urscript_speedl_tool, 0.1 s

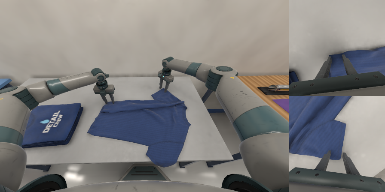R 171 611 630, 0 100 0, -62 0 78, 50. L -277 608 479, 0 100 0, 100 0 3, 45. Base. Head 0 48. Camera 1434, 0 75 67, 100 0 0

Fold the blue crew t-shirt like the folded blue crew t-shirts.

speedl(in_tool([0.000, 0.000, 0.000, 0.00, 0.00, 0.00]), a=5) # right
rq_move(155) # right
speedl(in_tool([0.000, 0.003, 0.018, 0.00, 0.00, 0.00]), a=5) # left
rq_move(165) # left
set_base([0.000, 0.000, 0.00])
set_head([0.00, 0.00])
